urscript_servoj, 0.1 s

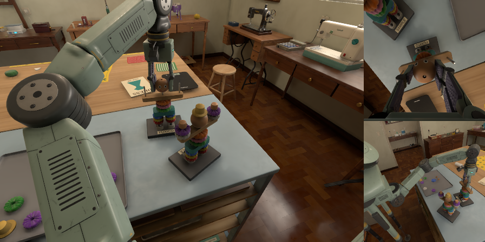R joints -12 112 76 69 73 110 153, 743 -240 1045, -1 0 -100, 57 82 0, 46. Torso joints 598. Base. Camera 231 -41 1338, 67 -37 -64, -48 -88 0
servoj([-0.2176, 1.9534, 1.3317, 1.1966, 1.2770, 1.9239, 2.6752])
rq_move(156)
set_torso([0.598])
set_base([0.000, 0.000, 0.0000])

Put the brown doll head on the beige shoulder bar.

servoj([-0.2311, 1.9330, 1.3379, 1.2304, 1.2836, 1.9025, 2.6617])
rq_move(162)
set_base([0.000, 0.000, -0.0001])
